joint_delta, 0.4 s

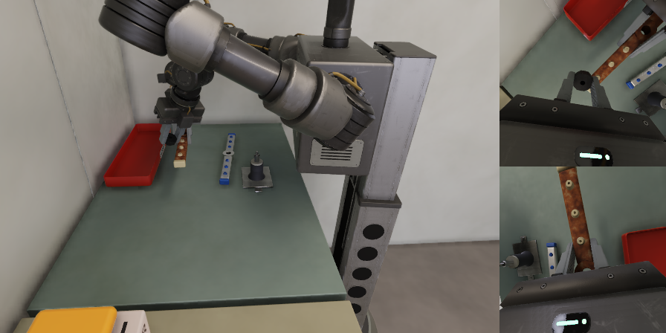R joints 97 26 -93 108 -60 14 -103, 475 -33 1002, -10 48 -87, 98 19 0, 29. L joints 122 20 -104 133 -68 -6 153, 468 95 1074, 42 -18 -89, -71 -67 -20, 30. Torso joints 729. Base. Camera 197 845 1442, 6 -86 -51, -100 -8 1

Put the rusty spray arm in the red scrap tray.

R494512456332491571340471 L500501500501500500501470 B500500500
